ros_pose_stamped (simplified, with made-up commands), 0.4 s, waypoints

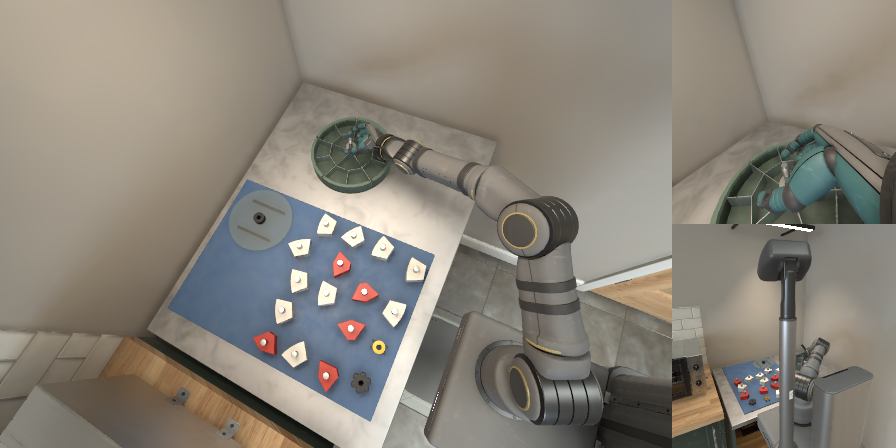R 612 -389 109, 78 27 -56, 29 -95 -5, 32, tips 13 8 105, 13 70 105, 5 36 62. Base. Camera 344 71 855, 24 -28 -93, -90 -43 -10
pose: {position: {x: 0.6119, y: -0.3892, z: 0.1088}, orientation: {x: -0.876, y: -0.121, z: -0.459, w: 0.090}}
gripper: {position: 0.0324}
thumb: {thumb_x: 0.0127, thumb_y: 0.0082, thumb_z: 0.1046}
index: {index_x: 0.0127, index_y: 0.0701, index_z: 0.1054}
middle: {middle_x: 0.0054, middle_y: 0.0363, middle_z: 0.0621}
base: {forward: 0.0000, left: 0.0000, turn_left: 0.000}

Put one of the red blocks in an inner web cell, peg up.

pose: {position: {x: 0.6056, y: -0.2714, z: 0.1222}, orientation: {x: -0.875, y: -0.278, z: -0.370, w: 0.138}}
gripper: {position: 0.0219}
thumb: {thumb_x: 0.0128, thumb_y: 0.0166, thumb_z: 0.1046}
index: {index_x: 0.0127, index_y: 0.0615, index_z: 0.1054}
middle: {middle_x: 0.0054, middle_y: 0.0364, middle_z: 0.0626}
base: {forward: 0.0001, left: -0.0001, turn_left: 0.000}
